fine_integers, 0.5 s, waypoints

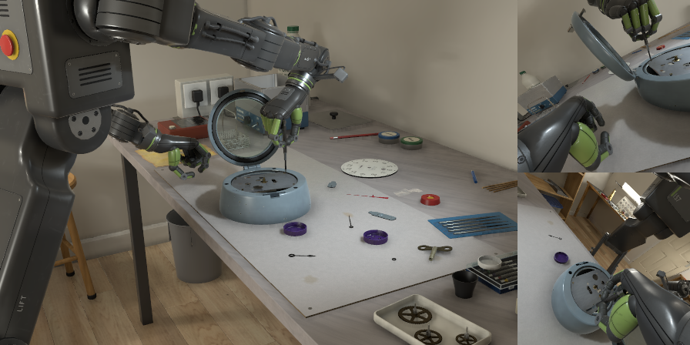R 502 -147 121, -9 2 -100, -99 11 9, 0, tips 18 36 106, 21 54 108, 7 45 62, -10 43 55, -22 42 50. L 450 79 26, 22 -29 -93, -91 29 -31, 3, tips 17 -34 107, 18 -60 107, 6 -43 74, -10 -40 66, -21 -39 59. Base. Camera -620 -997 554, 73 60 -33, 62 -78 -4
50192,-14746,12095,20578,-23054,-1171,0,1844,3611,10613,2059,5359,10782,679,4512,6215,-984,4302,5530,-2230,4198,5025,44982,7944,2556,-17704,25115,-5869,261,1744,-3389,10661,1831,-5964,10737,610,-4338,7415,-1002,-4021,6617,-2142,-3927,5941,0,0,0

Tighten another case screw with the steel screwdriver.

50196,-14734,12012,20592,-23008,-1232,1,1945,4193,10327,2007,4862,10476,678,4519,6262,-994,4316,5549,-2185,4202,5080,44977,7878,2559,-17698,25115,-5844,289,1731,-3370,10672,1816,-5985,10745,597,-4328,7343,-1005,-4022,6624,-2110,-3931,5949,2,2,-1
